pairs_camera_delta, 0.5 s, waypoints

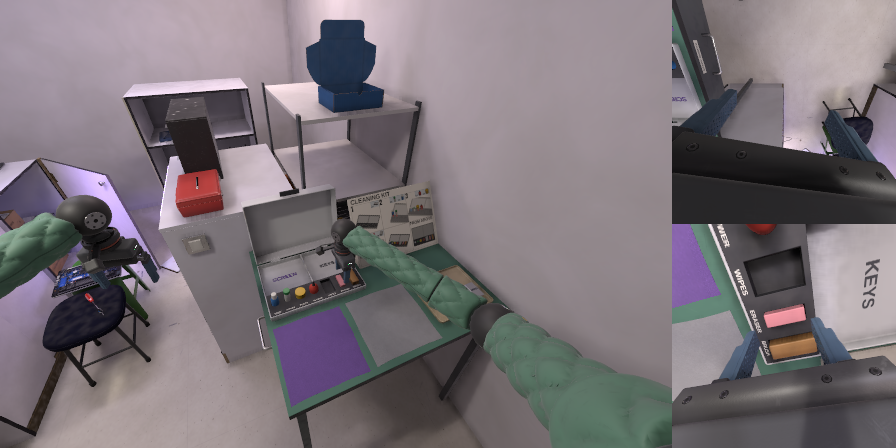R 24 190 1033, -1 79 61, -39 -56 73, 65. L -540 147 701, 0 80 61, -98 10 -14, 110. Base. Head -10 37. Camera 853, 0 -79 -61

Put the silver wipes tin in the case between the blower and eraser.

R: position x=+105 y=-20 z=-26 rotation rx=+0.0 ry=+0.0 rz=+0.0 grip=+17 | L: position x=+1 y=+0 z=-1 rotation rx=+0.1 ry=-0.1 rz=+0.1 | base forward=+0 left=+0 turn_left=+0.0
